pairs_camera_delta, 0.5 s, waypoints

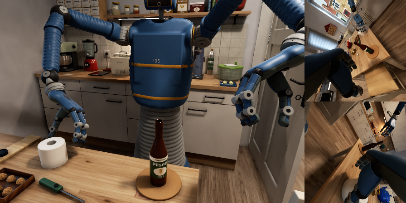R -410 167 905, -13 98 -14, 96 9 -25, 142, tips 26 -9 198, 37 159 200, 7 158 200, -22 159 194. L 339 51 570, -3 99 -13, 100 3 -1, 84, tips 26 -20 198, 37 -130 200, 7 -130 200, -22 -131 194. Camera 1293, 0 -95 -32

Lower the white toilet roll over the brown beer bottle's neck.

R: position x=-27 y=-24 z=-68 rotation rx=+0.4 ry=+0.1 rz=+0.0 grip=-11 thumb thumb_x=+0 thumb_y=+6 thumb_z=+0 index index_x=+0 index_y=-4 index_z=+0 middle middle_x=+0 middle_y=-6 middle_z=+0 ring ring_x=+0 ring_y=-5 ring_z=+0 | L: position x=+1 y=+0 z=+0 rotation rx=+0.0 ry=+0.0 rz=-0.1 grip=+1 thumb thumb_x=+0 thumb_y=+0 thumb_z=+0 index index_x=+0 index_y=+0 index_z=+0 ring ring_x=+0 ring_y=+0 ring_z=+0
